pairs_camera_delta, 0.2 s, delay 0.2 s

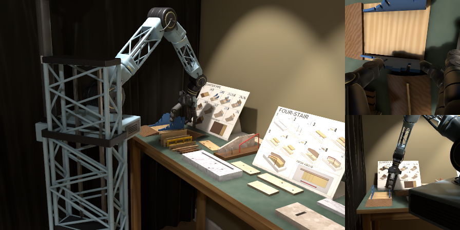R 44 31 2270, -37 87 32, 82 14 56, 76, tips 0 -53 176, 30 102 174, 0 47 178, -30 95 176. Camera 1505, 1 -97 -25

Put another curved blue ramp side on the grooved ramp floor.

position x=+0 y=+1 z=-1 rotation rx=+2.2 ry=+0.1 rz=+1.8 grip=-15 thumb thumb_x=+0 thumb_y=+11 thumb_z=-1 index index_x=+0 index_y=+6 index_z=-5 middle middle_x=+0 middle_y=-14 middle_z=-2 ring ring_x=+0 ring_y=+0 ring_z=+0
